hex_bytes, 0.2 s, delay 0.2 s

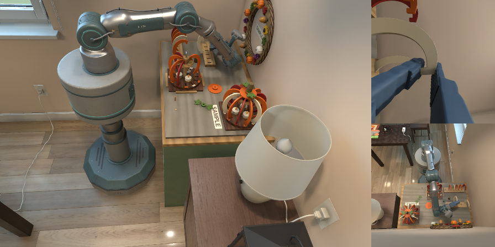R 200 748 1324, -43 -15 89, 32 -95 -1, 17. Base. Camera 1755, 5 77 63, 100 -6 0

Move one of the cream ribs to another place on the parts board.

7C98097EB7EF80D7F4E52800800800
